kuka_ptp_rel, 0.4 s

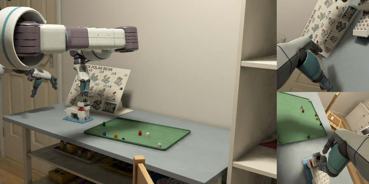R joints 117 32 -101 96 103 -104 -150, 657 -132 147, 10 7 -99, -82 -56 -13, 1, tips 24 43 133, 27 74 135, 9 54 92. L joints 76 52 -67 129 13 -73 40, 680 148 142, 40 26 -88, -84 48 -24, 119, tips 22 14 152, 30 -130 154, 6 -130 154. Torso joints 432. Camera -1048 -1081 567, 92 34 -20, 35 -94 3

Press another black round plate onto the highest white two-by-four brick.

R: PTP_REL {A1 -0.01, A2 -0.02, A3 -0.01, A4 -0.06, A5 0.00, A6 0.00, A7 -0.04}
R: GRIP(48.7)
R: SET_thumb({thumb_x 1.8, thumb_y -41.4, thumb_z 21.7})
R: SET_index({index_x -5.4, index_y 44.2, index_z 19.7})
